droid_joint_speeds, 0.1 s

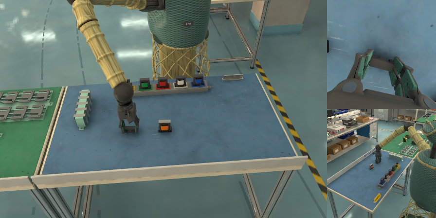R joints 125 41 22 95 -61 -48 36, 767 -412 26, 0 0 -100, -16 -99 0, 54. Torso joints 614. Base. Camera 1687 -350 1027, -71 8 -70, 15 99 -4

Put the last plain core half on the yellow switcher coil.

[0.11, 0.02, -0.04, 0.08, 0.00, -0.02, 0.02, 0.60, 0.001, 0.000, 0.000, 0.00]
